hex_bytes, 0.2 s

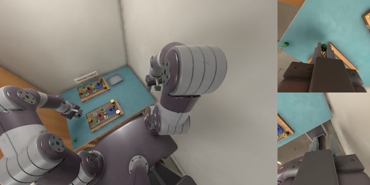R 93 516 348, 1 100 0, 97 -1 25, 36. L -453 687 221, -1 100 0, 38 0 92, 18. Base. Camera 764, 0 85 52, 100 0 0

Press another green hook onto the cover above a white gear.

8008008008008008009DD7548687F28047F64B7FFF800800800
